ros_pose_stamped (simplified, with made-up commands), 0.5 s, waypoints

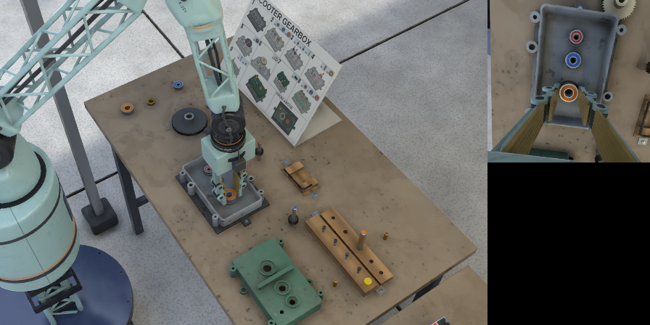R 540 -264 48, 0 0 -100, 100 0 0, 39. Camera 6 -1146 1547, 33 50 -80, 84 -55 0
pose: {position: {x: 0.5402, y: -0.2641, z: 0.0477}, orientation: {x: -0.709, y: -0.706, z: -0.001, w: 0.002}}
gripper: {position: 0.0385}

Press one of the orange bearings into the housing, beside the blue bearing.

pose: {position: {x: 0.5402, y: -0.2640, z: 0.0496}, orientation: {x: -0.709, y: -0.706, z: -0.001, w: 0.001}}
gripper: {position: 0.0498}
